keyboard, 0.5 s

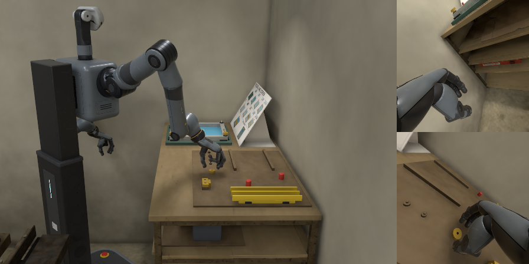R 65 670 1586, 0 100 0, 100 0 -3, 42, tips 17 17 123, 26 76 125, 6 75 124, -13 40 67. L -512 809 2083, 0 100 0, -69 1 -72, 30, tips 17 -24 124, 26 -70 125, 6 -70 125, -13 -41 66. Base. Camera 1597, 0 31 95, 100 -1 0

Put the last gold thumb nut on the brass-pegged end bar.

R> d1 f18 w1 x15 thumb 0 4 0 index -1 -6 0 middle 0 -7 0
